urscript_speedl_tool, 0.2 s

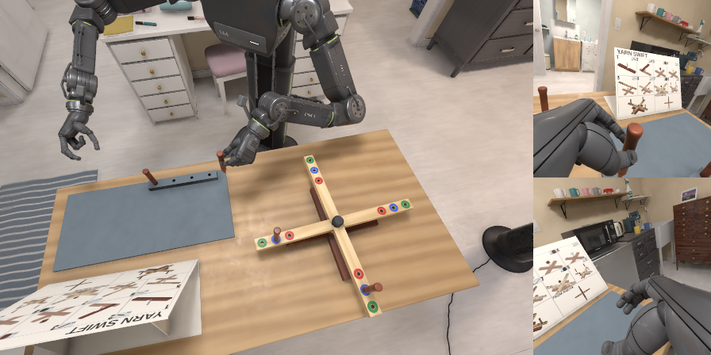R -518 596 411, 51 58 -64, -79 0 -62, 44, tips 12 11 104, 20 68 105, 5 68 105, -8 34 55, -17 33 50. L -115 581 377, -79 62 -4, -5 -1 100, 4, tips 13 -26 104, 13 -50 105, 6 -37 52, -9 -35 47, -18 -35 43. Base. Camera 767, 1 88 48, 100 -1 0

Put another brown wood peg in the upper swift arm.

speedl(in_tool([0.001, -0.001, 0.001, 0.00, 0.00, 0.00]), a=5) # right
rq_move(115) # right
set_thumb([0.000, 0.000, 0.000]) # right
set_index([0.000, 0.000, 0.000]) # right
set_middle([0.000, 0.000, 0.000]) # right
set_ring([0.000, 0.000, 0.000]) # right
set_little([0.000, 0.000, 0.000]) # right
speedl(in_tool([-0.160, -0.003, -0.226, 0.03, 0.01, -0.03]), a=5) # left
rq_move(255) # left
set_thumb([0.000, 0.000, 0.000]) # left
set_index([0.000, 0.000, 0.000]) # left
set_middle([0.000, 0.000, 0.000]) # left
set_ring([0.000, 0.000, 0.000]) # left
set_little([0.000, 0.000, 0.000]) # left
set_base([0.000, 0.000, 0.00])
